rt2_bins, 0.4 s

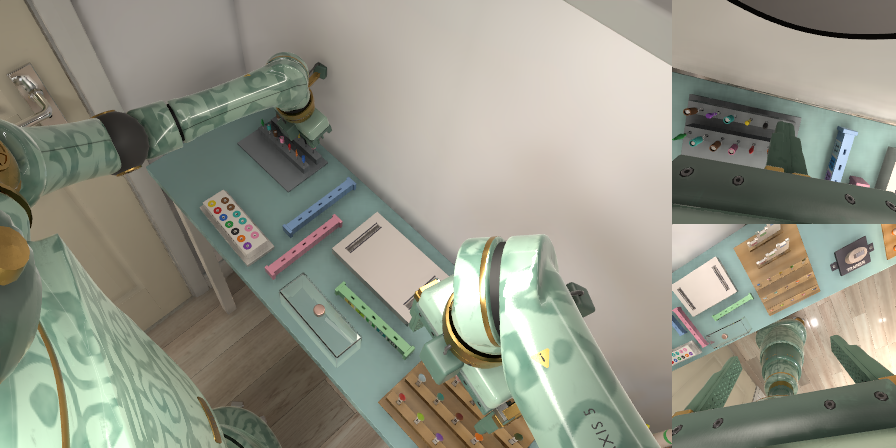R 395 -109 368, 0 0 -100, 0 -100 0, 110. L 515 448 62, 25 5 -97, 24 -97 1, 0. Base. Camera 211 -182 932, 25 43 -87, 87 -48 1

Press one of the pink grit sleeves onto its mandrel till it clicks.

0 128 128 128 128 128 128 0 130 129 138 128 125 128 220 128 128 128
